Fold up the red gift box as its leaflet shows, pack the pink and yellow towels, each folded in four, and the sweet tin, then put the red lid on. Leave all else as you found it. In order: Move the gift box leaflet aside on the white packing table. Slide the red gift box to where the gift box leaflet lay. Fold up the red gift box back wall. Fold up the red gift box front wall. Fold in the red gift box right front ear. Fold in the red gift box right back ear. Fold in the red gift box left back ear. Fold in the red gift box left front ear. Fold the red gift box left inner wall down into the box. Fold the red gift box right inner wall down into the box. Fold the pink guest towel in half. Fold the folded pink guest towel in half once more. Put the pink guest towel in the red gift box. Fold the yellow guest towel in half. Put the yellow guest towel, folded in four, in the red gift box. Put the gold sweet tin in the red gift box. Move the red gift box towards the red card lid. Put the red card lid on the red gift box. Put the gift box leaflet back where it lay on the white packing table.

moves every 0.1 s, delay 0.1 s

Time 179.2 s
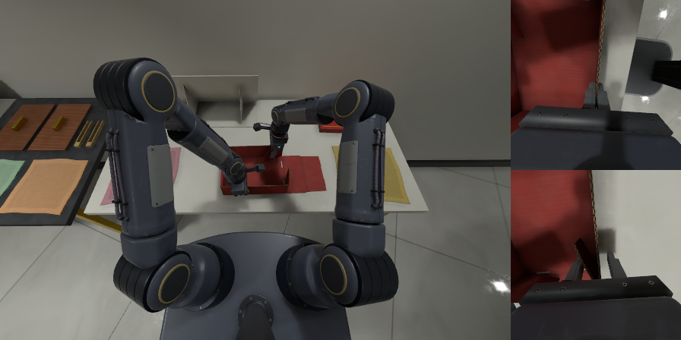C560 R517685380489599499497500600042e555574331 L490684332521598503503502400002e452554316 E500560

hold
R500499499500500500497
hold
R500499499500500500497
hold
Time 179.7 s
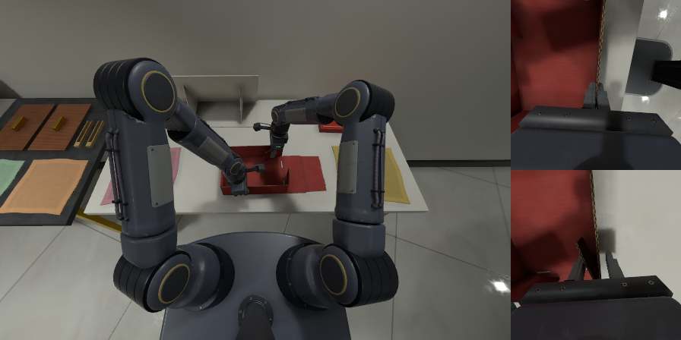C560 R517685380489599499497501600033e555574331 L490684332521598503503502400002e452554316 E500560

R500499500500500500497
hold
R500499499501500500497
hold
R500499499500500500497
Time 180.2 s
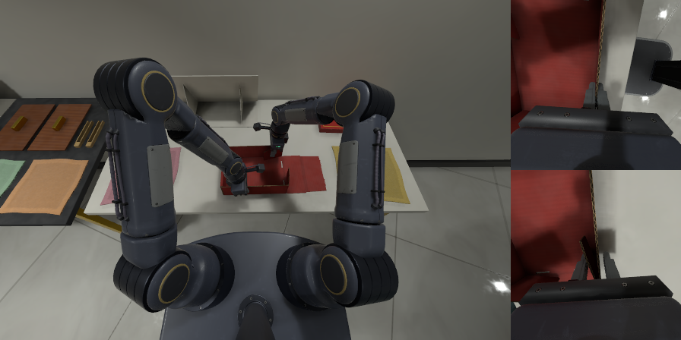C560 R517685380489599499497500600027e555574331 L490684332521598503503502400002e452554316 E500560

hold
R500500500500500500497
hold
R500499499500500500497
hold
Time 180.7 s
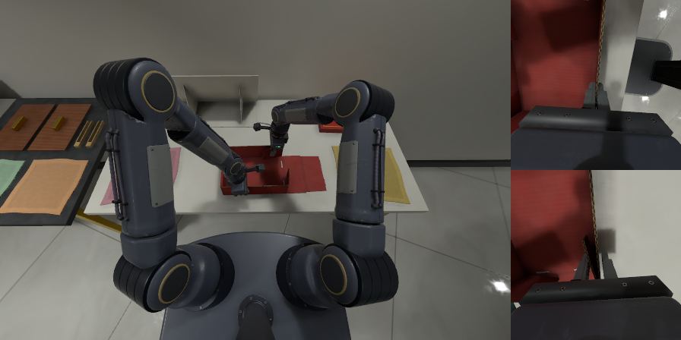C560 R517685380489599499497500600018e555575331 L490684332521598503503502400002e452554316 E500560

R500499499500501500497
hold
R500499499501500500497
hold
R500499499500500500497
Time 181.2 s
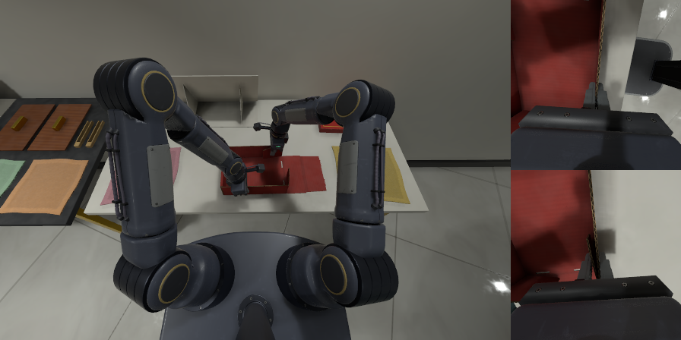C560 R517685380489599500497500600013e555574331 L490684332521598503503502400002e452554316 E500560

hold
R500499500500500500497
hold
hold
hold
R500499500501501500520
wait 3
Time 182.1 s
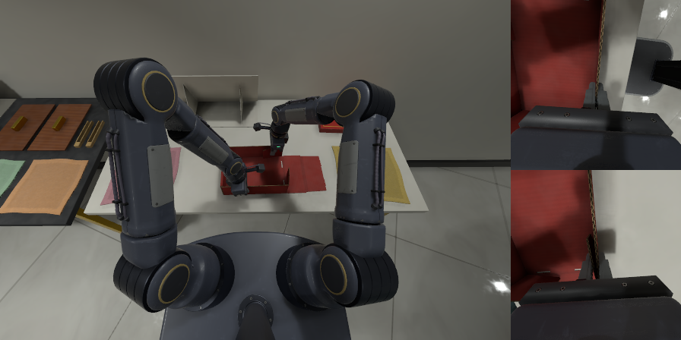C560 R517685380489599499497501600010e555574331 L490684332521598503503503400002e452554316 E500560

hold
hold
R499500499
R499500500
R500500500500500500530
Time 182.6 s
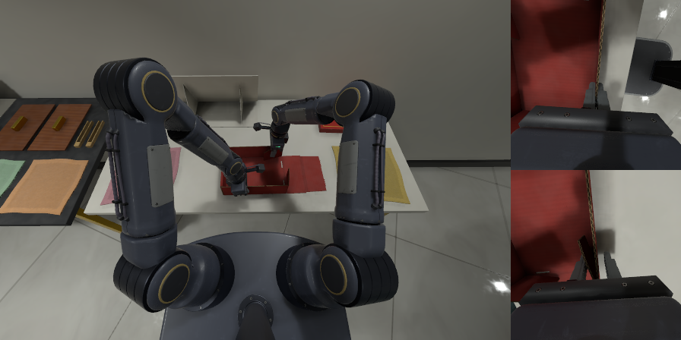C560 R517685380489599499497500600030e555574331 L490684332521598503503502400002e452554316 E500560

R502499501
R506499500500500500540
R509499500500500500540
R514499499500500500540
R518499500500500500540e508498498
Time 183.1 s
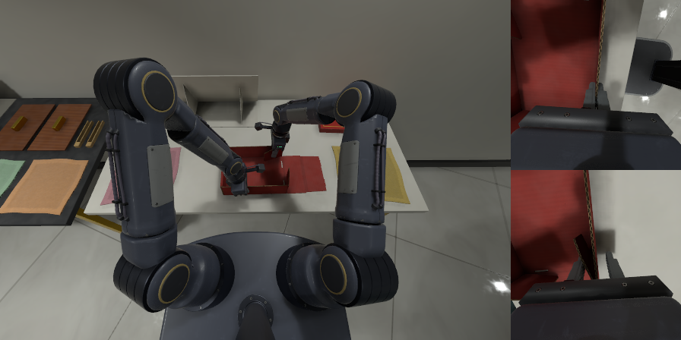C560 R519685381489599499497500600044e556575331 L490684332521598503503502400002e452554316 E500560

R525499500500500500540
R530499500500500500540
R538499500
R542500499
R536499499
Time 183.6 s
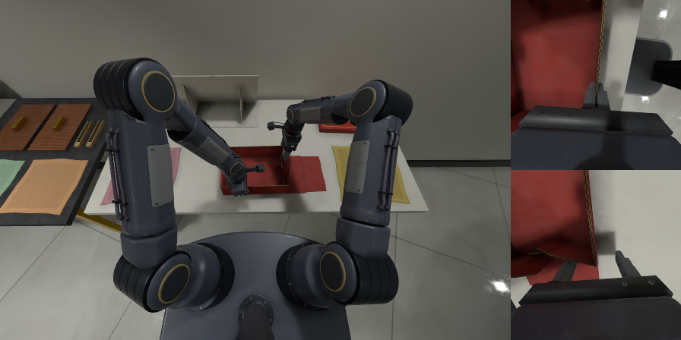C560 R533685381489599499497501600080e564574330 L490684332521598503503502400002e452554316 E500560

R519499499
hold
hold
hold
hold
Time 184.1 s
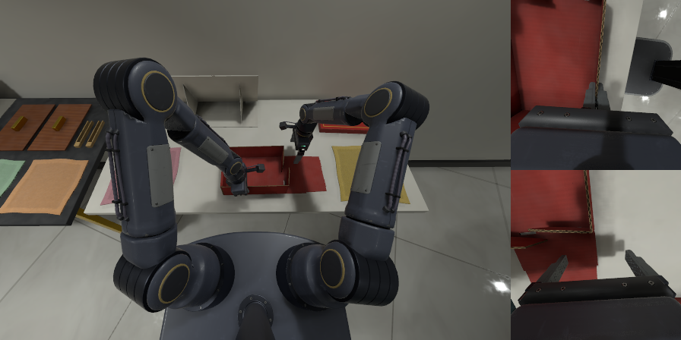C560 R542685381489599499497501600110e570573328 L490684332521598503503502400002e452554316 E500560

hold
R500500481
R500500462
R501499451
R500498452
R500499453
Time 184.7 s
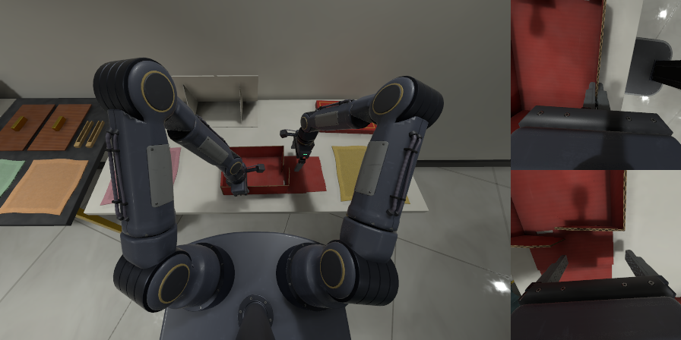C560 R542685369489599499497500600110e571567324 L490684332521598503503502400002e452554316 E500560

R500499453
R501500452
R501499452
R501499453
R498499455
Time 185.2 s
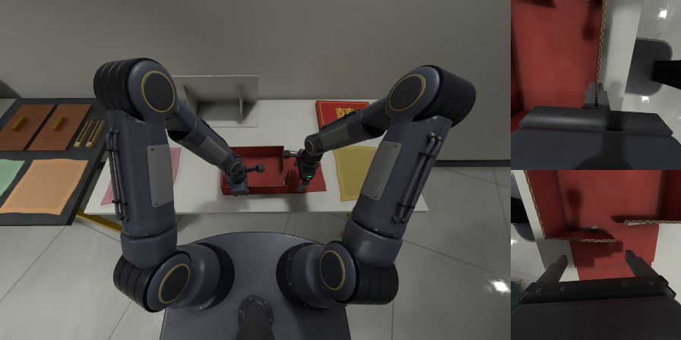C560 R543685346489599499497500600110e571557317 L490684332521598503503502400002e452554317 E500560

R486500471
R474500487500499500497
R468500498
R468499499
R469499499
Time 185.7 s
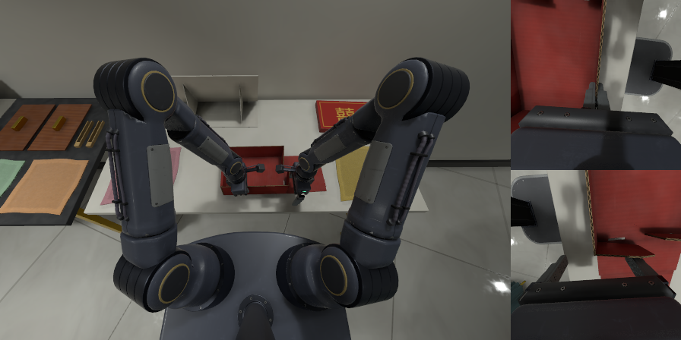C560 R535685333489599499497500600110e562553316 L490684332521598503503502400002e452554317 E500560

R472499499500500500497
R476500499
R480500499500500500497
R484499500
R488499500500500500497
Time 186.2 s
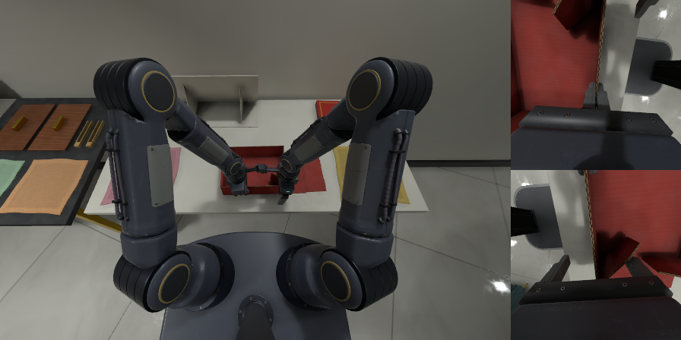C560 R522685333490599499497501600101e550554317 L490684332521598503503502400002e452554317 E500560

R493499500
R497500500500500500497
hold
R500499500500500500497
hold
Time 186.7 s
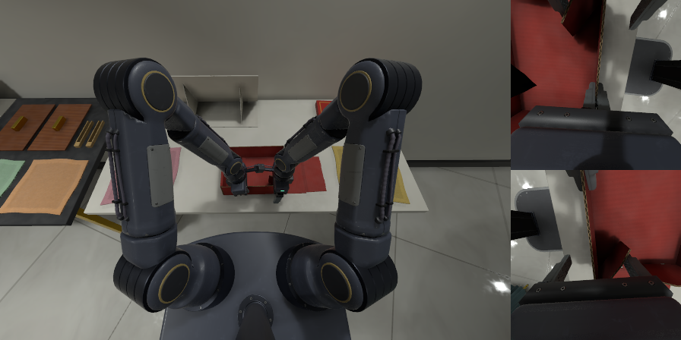C560 R518685334490599499497501600095e548554317 L490684332521598503503502400002e452554317 E500560

R500499500501500501497
hold
R500500499500500500497
hold
R500499499500500500497
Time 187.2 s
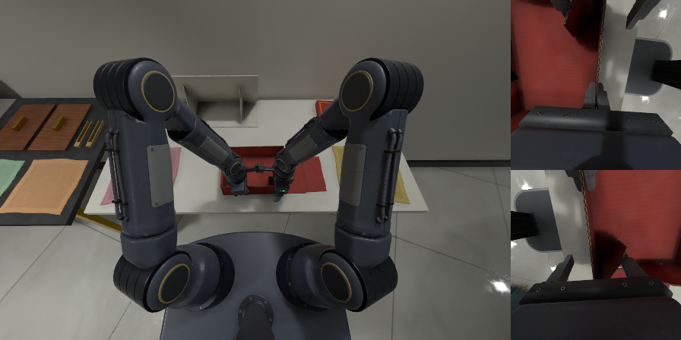C560 R518685334489599500497500600086e548554317 L490684332521598503503502400002e452554317 E500560

R500499499
R500499499500500500497
hold
R500500499500500500497
hold
